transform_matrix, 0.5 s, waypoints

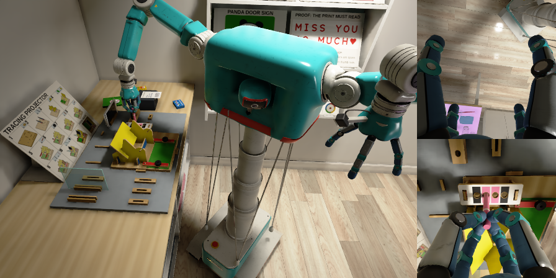R 230 -540 181, 0 1 -100, 18 98 1, 5, tips 0 -9 123, 10 0 123, 0 9 124, -9 0 123. L 265 390 464, 0 0 -100, 0 -100 0, 126, tips 0 73 123, 73 0 123, 0 -73 123, -73 0 123. Base. Camera 829 377 862, -61 -47 -63, -62 78 2
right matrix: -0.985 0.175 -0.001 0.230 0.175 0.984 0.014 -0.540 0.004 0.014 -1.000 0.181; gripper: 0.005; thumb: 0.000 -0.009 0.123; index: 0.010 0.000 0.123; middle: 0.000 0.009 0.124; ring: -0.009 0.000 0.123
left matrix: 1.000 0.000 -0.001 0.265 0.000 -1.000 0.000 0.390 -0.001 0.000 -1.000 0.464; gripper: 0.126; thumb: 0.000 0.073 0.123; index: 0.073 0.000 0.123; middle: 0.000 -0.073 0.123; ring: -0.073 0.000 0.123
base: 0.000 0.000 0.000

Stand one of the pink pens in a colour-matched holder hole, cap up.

right matrix: -0.985 0.175 -0.003 0.230 0.175 0.985 0.012 -0.539 0.005 0.012 -1.000 0.168; gripper: 0.000; thumb: 0.000 0.002 0.117; index: -0.007 0.000 0.114; middle: 0.000 -0.010 0.112; ring: 0.007 0.000 0.113
left matrix: 1.000 0.001 0.000 0.265 0.001 -1.000 0.000 0.390 0.000 0.000 -1.000 0.464
